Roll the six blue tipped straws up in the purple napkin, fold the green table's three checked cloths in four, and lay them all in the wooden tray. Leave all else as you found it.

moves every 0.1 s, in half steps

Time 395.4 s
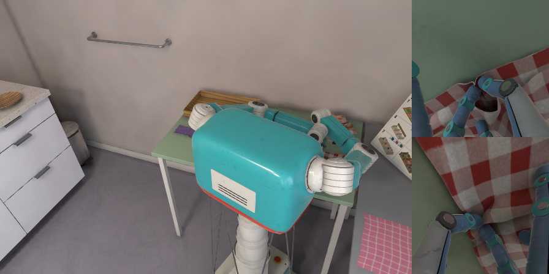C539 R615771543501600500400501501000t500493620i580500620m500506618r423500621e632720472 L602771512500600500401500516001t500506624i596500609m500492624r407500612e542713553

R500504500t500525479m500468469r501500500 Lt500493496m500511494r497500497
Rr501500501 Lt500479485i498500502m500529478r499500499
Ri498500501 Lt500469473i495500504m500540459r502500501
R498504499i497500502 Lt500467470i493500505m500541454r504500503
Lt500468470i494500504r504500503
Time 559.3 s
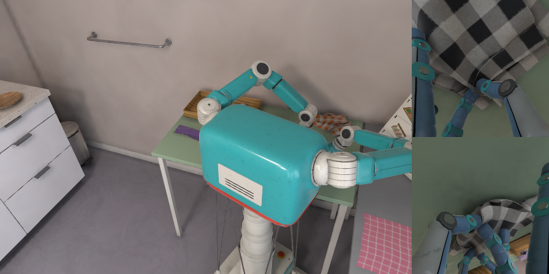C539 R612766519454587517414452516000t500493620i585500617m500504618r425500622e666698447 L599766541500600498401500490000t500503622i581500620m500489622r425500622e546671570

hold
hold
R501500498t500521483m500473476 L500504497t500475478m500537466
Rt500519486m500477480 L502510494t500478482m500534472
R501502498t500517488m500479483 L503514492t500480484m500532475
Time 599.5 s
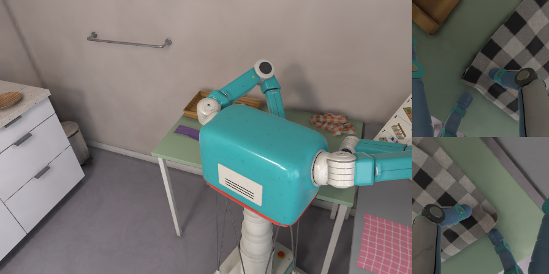C539 R628766490506599512458514410033t500477623i596500609m500523623r405500610e670689431 L566767518506599513542486590031t500522623i592500612m500477623r404500608e549667565

R495464496492504504500 L498464493493496502500
R494458495491506505500 L499458494490494503500
R495464496494510505500 L504464498493492502500
R493474499496516502500 L510474503496490502500
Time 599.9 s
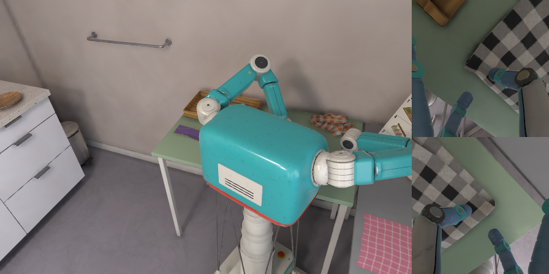C539 R627759489503600507453507412033t500477623i596500609m500523623r405500610e670684432 L567759517503600507538492592031t500522623i592500612m500477623r404500608e546662568

R492484501497520500500 L514484505497488500500
R490490503499520502500 L514490511497486500500
R489492504499520502500 L514492511497484500500
R490494503499520502500 L514492511497484500500
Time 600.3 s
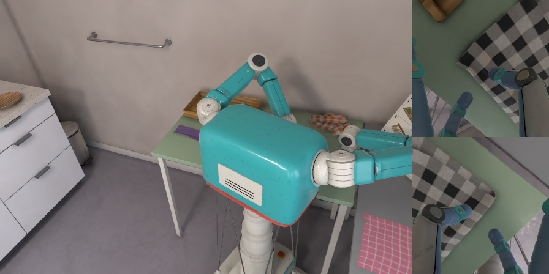C539 R625757490503600505441506419033t500477623i596500609m500523623r405500610e669684434 L569757519502600506530494595031t500522623i592500612m500477623r404500608e544661570

R492494504499520502500 L514492511498486499500
R492494504499520502500 L514490511500486500500
R490492503500522500500 L515490509499486502500
R490492503500522500500 L515490509497486500500
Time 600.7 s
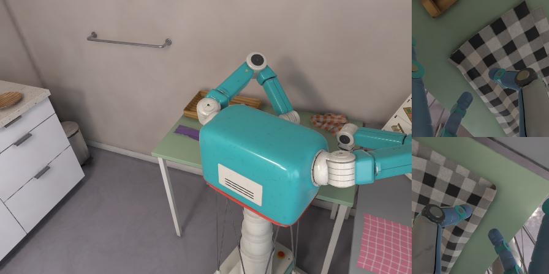C539 R623756491502600504428504431033t500477623i596500609m500523623r405500610e669685436 L573755522501600504517496598031t500522623i592500612m500477623r404500608e542661571

R489492504499520502500 L514492511498486499500
R489492504499520502500 L514492511500486500500
R490492503499520502500 L514492511500486500500
R490494503499520502500 L514490511498486499500
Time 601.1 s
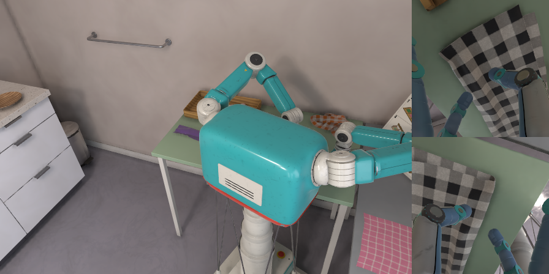C539 R621754492502600503418503443033t500477623i596500609m500523623r405500610e669685438 L577754524501600503507496600031t500522623i592500612m500477623r404500608e541661573

R490494503499522502500 L514490511497486500500e496496502
R490492503499522502500 L514492511497486500500
R492492504499520502500 L515492509500486500500
R490492503500520500500 L514490511500486500500
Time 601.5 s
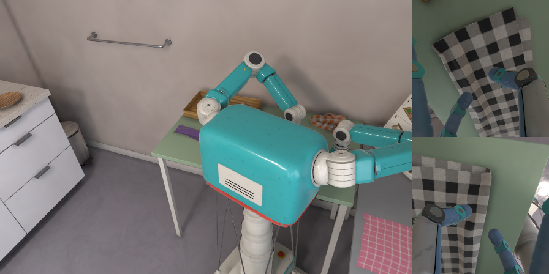C539 R620753493500600501410501457033t500477623i596500609m500523623r405500610e669685440 L580753527500600502495498600031t500522623i592500612m500477623r404500608e540661573

R490492503500520500500 L514490511497486500500
R490492503499520502500 L514490511497484500500
R490494503499522502500 L515492509500486500500
R489496504500522500500 L517494508500486500500
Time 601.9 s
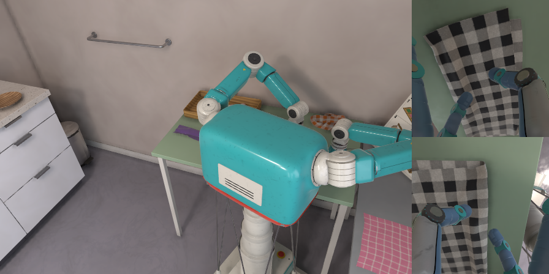C539 R618752493500600501404500473033t500477623i596500609m500523623r405500610e668686442 L584751529500600501484499599031t500522623i592500612m500477623r404500608e540661574

R489496504500520500500 L515498507497486500500
R489496507500520500500 L515500507497486500500
R489498507503520500500 L516500505500486500500
R488500506503520500500 L518498503500486500500
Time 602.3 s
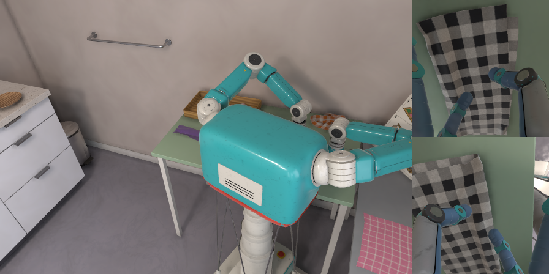C539 R616752495500600501401500486033t500477623i596500609m500523623r405500610e668687445 L587751531499600499475500597031t500522623i592500612m500477623r404500608e540663574

R486498505502520501500 L516498505500486500500
R488498506500522500500e497498513 L516500505500486500500
R489498504501522498500 L516500505499484502500
R488498506503520500500 L516500505499484502500
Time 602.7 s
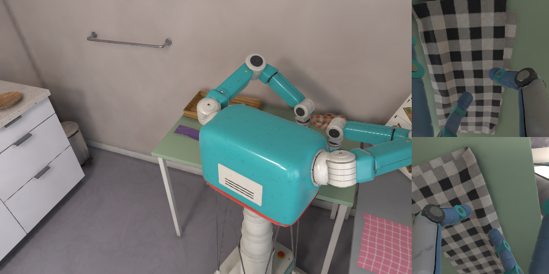C539 R613752497500600502400500504033t500477623i596500609m500523623r405500610e667687448 L591752532499600499463501593031t500522623i592500612m500477623r404500608e542664573

R486498505502520501500 L516498505500486500500
R488500506502520501500 L516498505500486500500
R488500506503520500500 L516500505500486500500
R488498506501520498500 L516500505499486502500e509502492
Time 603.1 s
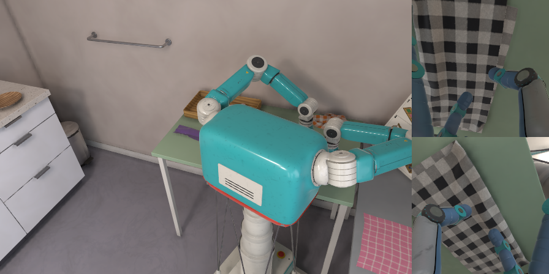C539 R611753498500600504402500520033t500477623i596500609m500523623r405500610e666689451 L595752533499600498453501588031t500522623i592500612m500477623r404500608e543666572

R488498506501522498500 L516498505499486502500
R489498504503522500500 L516498505500486500500
R489498504502520501500 L516500505500486500500
R488498506502520501500 L518500506500486500500
